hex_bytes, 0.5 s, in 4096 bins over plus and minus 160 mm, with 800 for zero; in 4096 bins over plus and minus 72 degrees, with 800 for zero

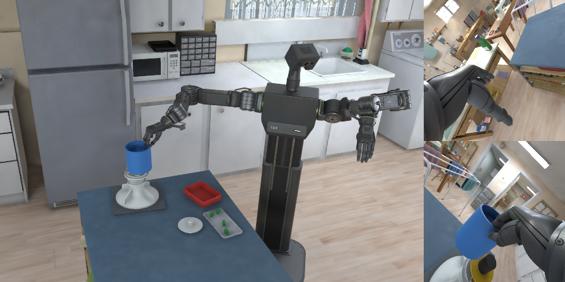R -242 874 1675, -31 92 -22, -78 -38 -50, 0, tips 13 37 103, 20 47 105, 6 47 105, -8 35 48, -18 35 43. L 618 765 1466, 0 100 0, 23 0 97, 81, tips 13 10 103, 18 -89 104, 3 -90 105, -11 -90 102, -24 -88 86. Base. Camera 1202, 2 45 89, 100 -4 0

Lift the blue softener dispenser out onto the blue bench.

AB56B7CD57D580C7F4FE77F67EE815800800800800800800800800800800800800800800800800800800000800800800800800800800800800800800800800800800800800800
